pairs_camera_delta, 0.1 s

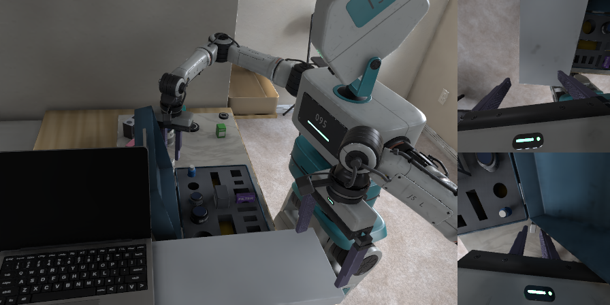R -192 7 1272, -10 79 61, -98 -19 8, 32. L 184 199 764, -10 79 61, -40 -59 70, 128. Base. Camera 1749, 10 -79 -61

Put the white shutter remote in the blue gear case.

R: position x=+0 y=+3 z=+2 | L: position x=+0 y=+0 z=+0 | base forward=+0 left=+0 turn_left=+0.0
